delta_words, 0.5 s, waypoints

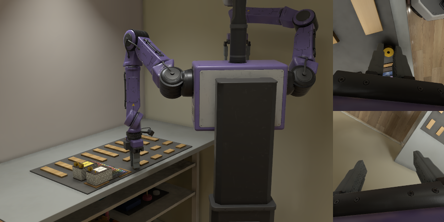R 337 216 1935, 0 100 0, -100 0 -1, 94. L -147 649 1665, 0 100 0, 44 0 -90, 21. Base. Camera 678, 0 24 97, 100 1 0

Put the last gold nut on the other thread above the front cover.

R left 1 L down 1 cw 1 close 11 B500500500
